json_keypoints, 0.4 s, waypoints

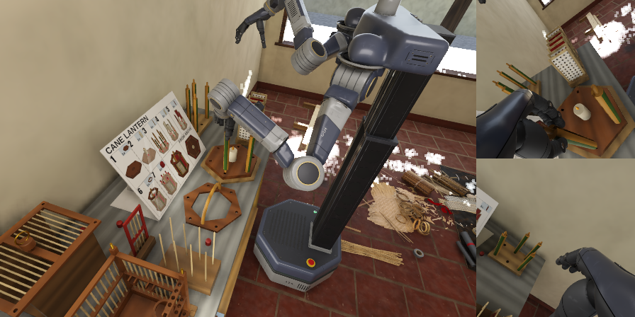R 476 -131 427, 0 0 -100, 100 0 0, 96, tips 15 -12 123, 21 106 124, 4 106 125, -13 107 122, -28 104 102. L 431 262 220, 1 0 -100, -23 97 0, 14, tips 15 -30 124, 24 -58 125, 6 -60 126, -10 -42 56, -22 -42 51. Base. Camera 226 963 735, 17 -74 -65, -95 -29 9
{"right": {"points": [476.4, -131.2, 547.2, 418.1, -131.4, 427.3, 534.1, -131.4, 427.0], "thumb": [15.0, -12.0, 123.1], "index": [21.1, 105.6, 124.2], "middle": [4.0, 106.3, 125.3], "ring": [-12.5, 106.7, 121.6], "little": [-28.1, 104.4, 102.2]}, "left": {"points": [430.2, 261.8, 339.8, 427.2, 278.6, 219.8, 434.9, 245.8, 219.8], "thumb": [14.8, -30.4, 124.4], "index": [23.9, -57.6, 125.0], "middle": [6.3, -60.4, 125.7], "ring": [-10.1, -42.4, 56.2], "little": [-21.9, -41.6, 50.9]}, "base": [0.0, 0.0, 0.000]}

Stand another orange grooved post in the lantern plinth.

{"right": {"points": [476.2, -130.9, 547.3, 417.9, -131.3, 427.4, 533.9, -131.2, 427.1]}, "left": {"points": [427.9, 259.5, 338.8, 428.0, 271.0, 219.0, 432.4, 251.2, 218.8], "thumb": [14.8, -39.3, 121.5], "index": [23.4, -55.2, 124.2], "middle": [6.3, -53.4, 122.6], "ring": [-10.6, -41.9, 56.9], "little": [-21.5, -41.6, 50.8]}, "base": [-0.1, 0.2, 0.000]}
